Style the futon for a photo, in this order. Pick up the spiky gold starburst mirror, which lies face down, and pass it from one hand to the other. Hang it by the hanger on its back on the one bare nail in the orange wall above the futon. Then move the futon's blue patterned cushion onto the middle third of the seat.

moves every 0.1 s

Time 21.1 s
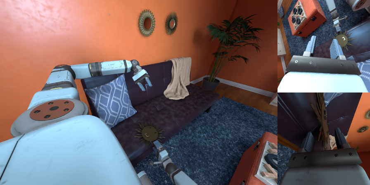C531 R530679352459503591499400503061e573615235 L513572381547563438421561502043e398545374

hold
R500500500500500500460
R500500500500500500460
R500500500500500500460
hold
R500500500500500500461
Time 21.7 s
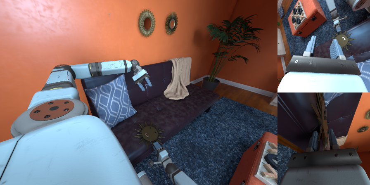C531 R530679352459503591499400503021e573615235 L513572381547563438421561502043e398545374

hold
hold
hold
hold
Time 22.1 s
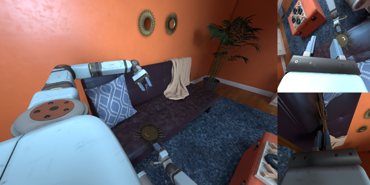C531 R530678352459502591499400502006e573615235 L513572381547563438421561502043e398545374

hold
R500496500 L499496501499500500500
R500491500 L497492502498499499500
R501483500 L496491502
